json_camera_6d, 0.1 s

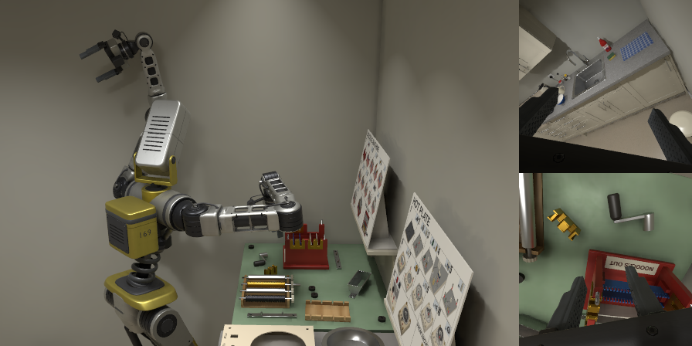R 67 222 2023, 12 93 33, -37 -27 89, 48. L -600 -377 1905, -88 47 -6, 22 53 82, 110. Base. Camera 1806, -1 -96 -29
{"right": {"position": [0.067, 0.222, 2.023], "rotation": [-0.920, 0.233, -0.314, -0.371, -0.269, 0.889], "gripper": 0.048}, "left": {"position": [-0.600, -0.377, 1.905], "rotation": [-0.416, -0.707, 0.572, 0.222, 0.531, 0.818], "gripper": 0.110}, "base": [0.000, 0.000, 0.000]}

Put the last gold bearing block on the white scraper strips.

{"right": {"position": [0.049, 0.269, 1.990], "rotation": [-0.796, 0.344, -0.499, -0.587, -0.234, 0.775], "gripper": 0.051}, "left": {"position": [-0.600, -0.377, 1.905], "rotation": [-0.415, -0.707, 0.573, 0.223, 0.531, 0.817], "gripper": 0.110}, "base": [0.000, 0.000, 0.000]}
